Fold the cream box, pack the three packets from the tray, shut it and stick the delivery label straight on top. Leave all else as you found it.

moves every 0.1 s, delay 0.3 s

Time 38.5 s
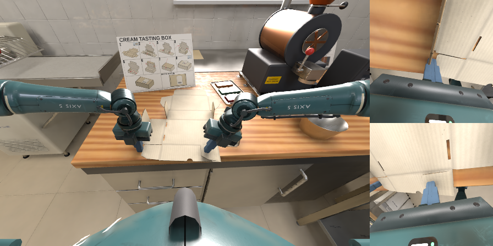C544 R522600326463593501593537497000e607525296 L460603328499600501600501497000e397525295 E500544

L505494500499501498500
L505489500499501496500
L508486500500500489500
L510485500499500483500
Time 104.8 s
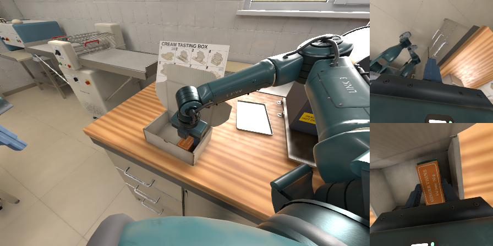C542 R506594341503596527584512448050e576519330 L402561304519598508509490599000e375516227 E475541

R500492498
R500475494e503487496
R499461490e504479493
R499456487e504478492
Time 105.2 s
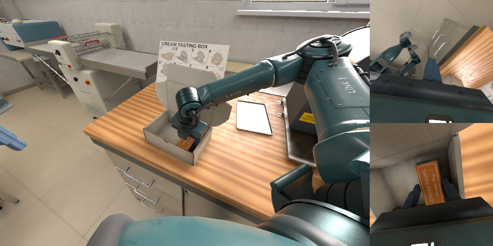C542 R506595341503596527584512448057e576519330 L402561304519598508509490599000e375516227 E475541

R500460484497501501460e506483492
R503466478492502503460e512488491
R506475473488503504460
R507483471486503505460
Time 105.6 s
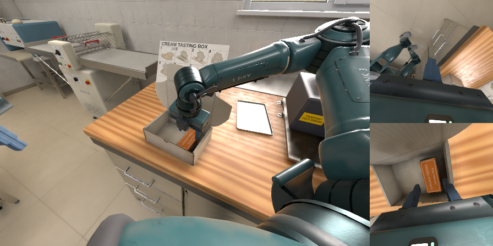C542 R506581337502596527584513448057e577512328 L402561304519598508509490599000e375516227 E475541

R507487471485503506462
R508488471485503506500
R507490475488503505500
R503495486493502503500
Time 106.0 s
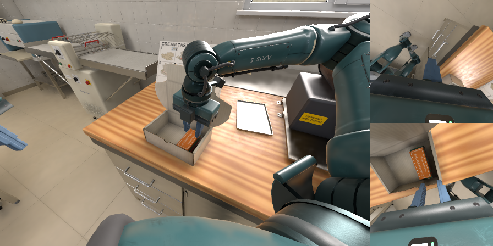C542 R509569324496599510581509443025e584510324 L402561304519598508509490599000e375516227 E475541

hold
hold
hold
B500501499
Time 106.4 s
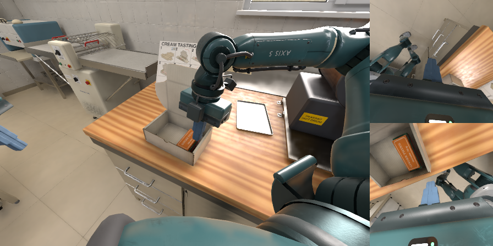C542 R511566316490599496579506439000e591512321 L402561304519598508509490599000e375516227 E475541

B501503495
B501507488
B502511480
R500500500 B503515473
B504518466
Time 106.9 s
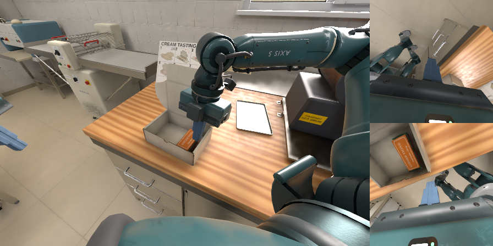C542 R511566316490599496579505439000e591512321 L402561304519598508509490599000e374516227 E475541

B504522460
B505525454
B506528449
B507530444
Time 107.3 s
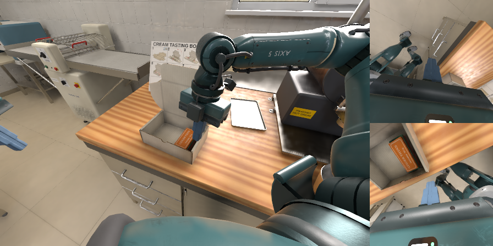C542 R511566316490599496579505439000e591512321 L402561304519598508509490599000e375516227 E475541

B508532440
B509535436
B509537433
B509537431
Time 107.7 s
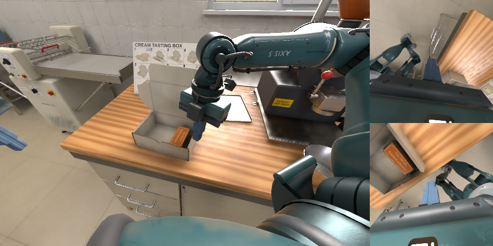C542 R511566316490599496579505439000e591512321 L402561304519598508509490599000e375516227 E475541

B509537430
B509538429
B509539429
B509538431
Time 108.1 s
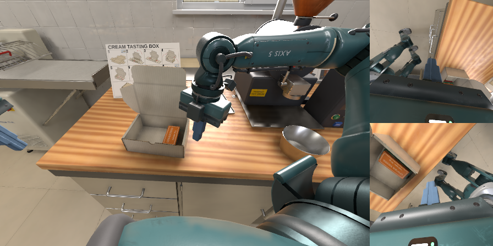C542 R511566316490599496579505439000e592512318 L402561304519598508509490599000e373516230 E475541

B509537432
B508535434
B508533437
B507532441
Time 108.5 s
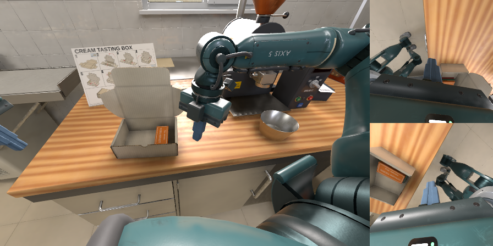C541 R511566316490599496579505439000e591512321 L402561304519598508509490599000e375516227 E475541

B507529447
B506527451
B505523457
B504520462
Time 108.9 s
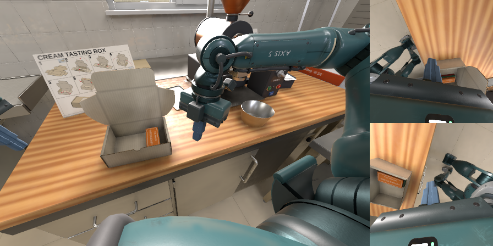C542 R511566316490599496579505439000e591512319 L402561304519598508509490599000e373516229 E475541

B503517469
B503514476
B502509483
B501505490
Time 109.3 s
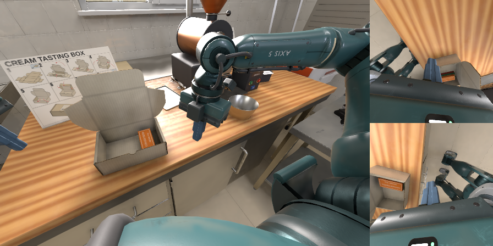C542 R511566316490599496579505439000e591512320 L402561304519598508509490599000e374516228 E475541

hold
hold
hold
hold
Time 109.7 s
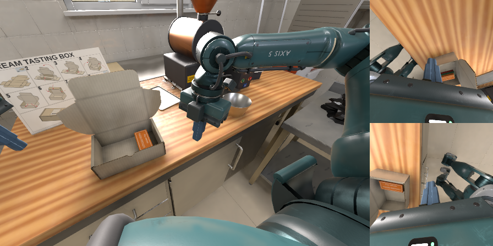C542 R511566316490599496579505439000e591512321 L402561304519598508509490599000e375516227 E475541

E501500
E515501
E542502
E573503
E591503
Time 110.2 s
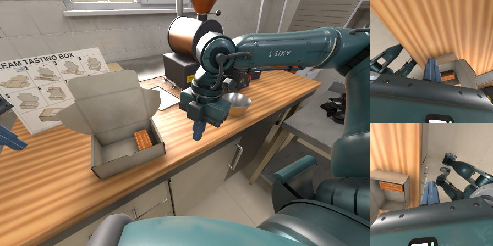C542 R511566316490599496579505439000e591512321 L402561304519598508509490599000e375516227 E475541

E587503
E562503
hold
hold
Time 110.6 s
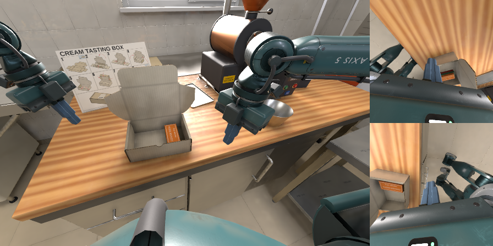C542 R531566312489599498562505422000e610512297 L423561326520598503533490594000e378516258 E489542

hold
hold
hold
hold
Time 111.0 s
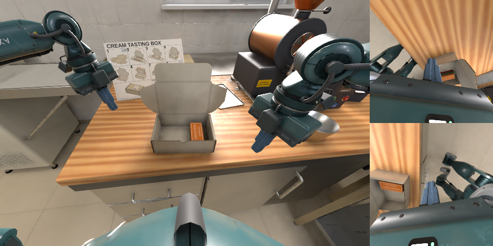C543 R548565304489599500544505410000e622512273 L445560341520598499552490585000e387515283 E502542

R487489517502501499500 L504491511498493498530
R474479534504502498500 L508483522496487496500
R468475541504503497500 L509480528495484495500
R468475541504503497500 L509480528495484495500
R469474540505503498500e460479524 L510478527496484495500
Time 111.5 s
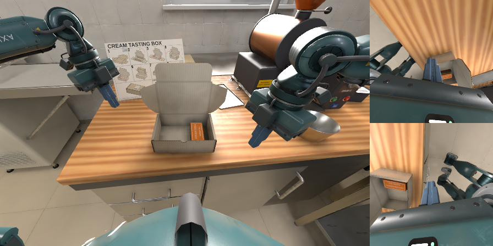C543 R545562309490599503543507410000e620510275 L447558344522597498546491588004e388515285 E502542

R469474540505503498500 L510479527496484496500
R469474540505503497500 L510480527496484496500
R469474541505503497500 L510483526496484495500
R470474541505504498500 L512495521497487496500
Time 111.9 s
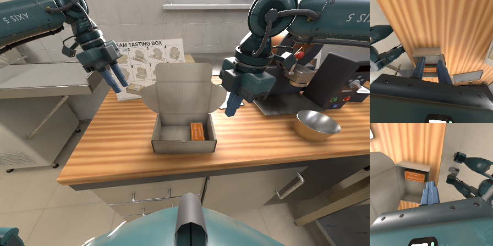C543 R533552324494599508540510409000e604501288 L450550354530595497527495596030e397512292 E502542

R472475541504506499500 L514509515498491497500
R478475542503511500500 L513520508499495499500
R486477541503516501500 L510522503
R493480538502519502500 L506515500
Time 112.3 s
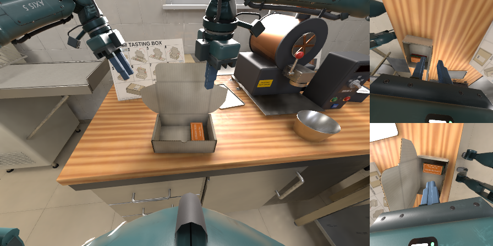C543 R520541341498599514535514407000e585496295 L455544365536593498505500600030e406510299 E502542

R497484534501519503500
R499492530501514502500
R500500526501508501500
R501503516501504501500
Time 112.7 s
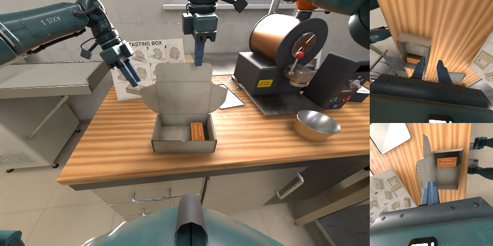C543 R513531358500599517515516403000e566495299 L459551367537593499500502600030e408513301 E502542

hold
hold
R500500500
hold
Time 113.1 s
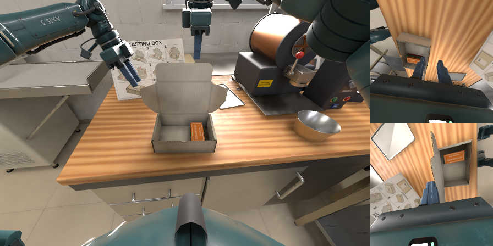C543 R512529368500599517500517401000e555498301 L459551367537593499500501600030e408513300 E502542

hold
hold
L500499499
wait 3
R501508499
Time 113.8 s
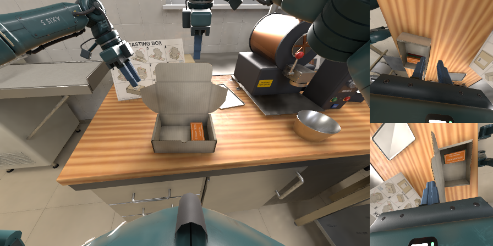C543 R512530368500598518500518402000e555498301 L459551367537593499500501600030e407513301 E502542

R501514497500499500500
R501512493
R500508489
R501509486e516495497
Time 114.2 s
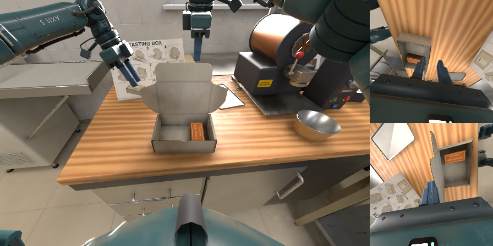C543 R513532368500598517500517402000e556498301 L459551367537593499500501600030e407513301 E502542

R501511484e516494496
R501514481 Le500497498
R501519480
R501522479
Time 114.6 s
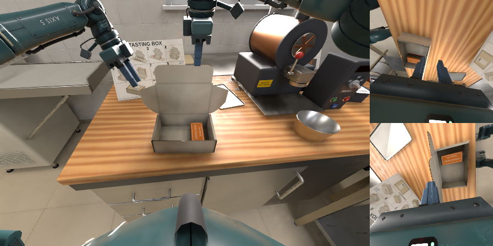C543 R513533363499598519501519402000e563497301 L459551367537593499500501600030e407513301 E502542

R501524479
R501525481
R500524482
R500528488
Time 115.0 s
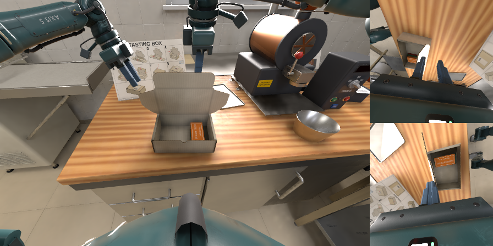C543 R513536355500598518501518402000e571494299 L459551367537593499500501600030e407512301 E502542

R500530495
R500529501
R500523505
R500513505
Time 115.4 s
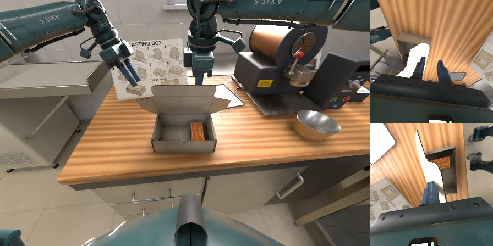C543 R513549348500598518501518402000e577496299 L459551367537593499500501600030e407512300 E502542

hold
hold
hold
R500483500498499502500
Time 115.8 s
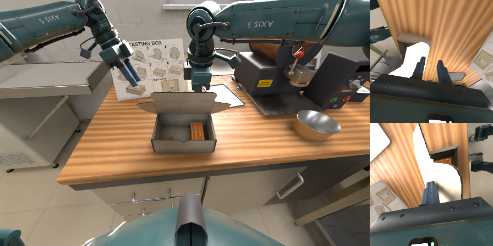C543 R513557349500598518501518402000e577500300 L459551367537593499500501600030e407512300 E502542

R500466500497499504500
R500457500497499506500
R502459501497499506530
R514469506497500507500
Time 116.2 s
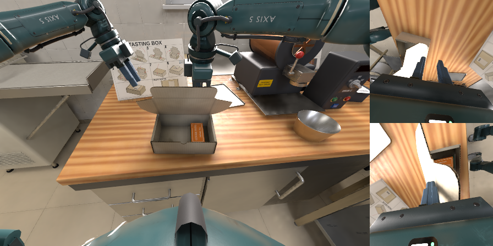C543 R513555349499599517501517401000e577500300 L459551367537593499500501600030e407512300 E502542

R527482512497500508500
R538494516496499509500e526508496 L501500500
R544502518496499509500
R546506519496499509500
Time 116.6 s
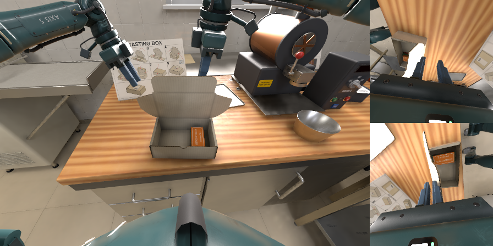C543 R515538350489599512501513401008e580497298 L459551367537593499500501600030e408512300 E502542

R544509520496500508500
R536515519496500508500
R525522518496500508500
R512529516496500507500
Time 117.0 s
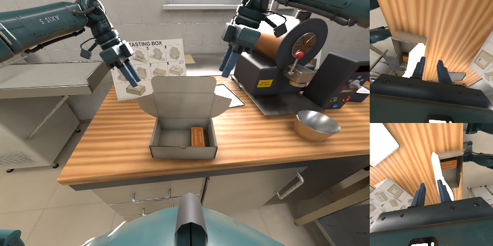C543 R535538358474597506501506400030e591503297 L459551367537593499500501600030e407512300 E502542

R502531513496500505500
R498520508
hold
R500500500500500500500
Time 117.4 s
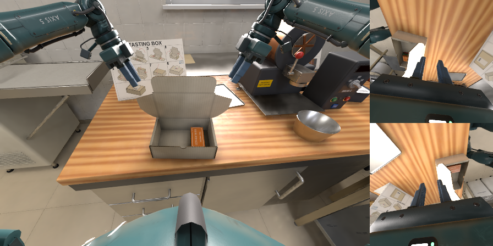C543 R544548365464593499501500400030e594511298 L459551367537593499500501600030e407512300 E502542

hold
hold
R501487495503500506496 L495502492504506501506
R502473490507500512500 L490503483509513503500
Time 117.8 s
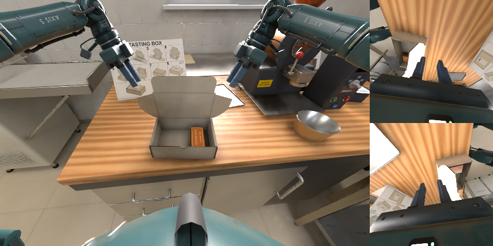C543 R544552367463593498501498400030e593515300 L459551367537593499500501600030e407512300 E502542

R503467487508501514500 L488503479511515504500
R500469487508500514500 L488503480510515504500
R495474487507500515500e524501483 L488504481510515504500
R490479486507499515500 L489504481510515504500
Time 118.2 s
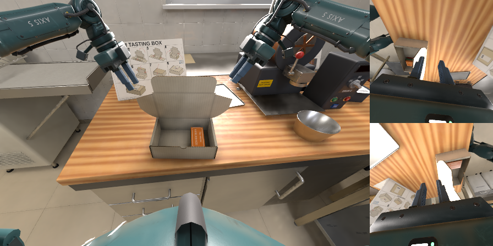C543 R545545364453588504501505400026e599514297 L457552362534594503512493599036e403512297 E502543

R482484484506498514500 L491504481510515504500
R476489483506498514500 L493506481509516505500
R471492483506498515500 L496508482509516506500
R471494483506497515500 L499509483509515506500
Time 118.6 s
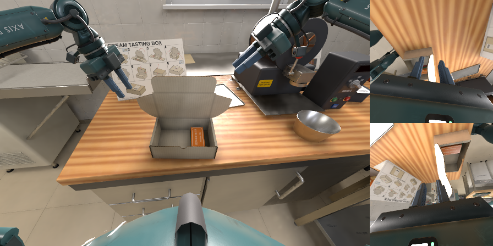C543 R542534358435575513499516401026e610515289 L452554354530595510534479592036e393513289 E502542

R481497489503498509500 L503510484509514507500
L507512485509515507500
L510513486508515508500
L513515487508514509500
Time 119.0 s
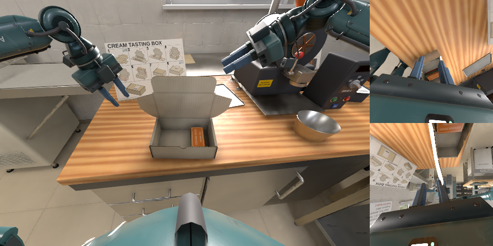C543 R530531351421559516499524403026e615520285 L450557346524595518556471577036e386515283 E502542

R500500500 L515515488508514509500e504495503
L515515487508514509500
L515514487508514509500
L515515487508514509500
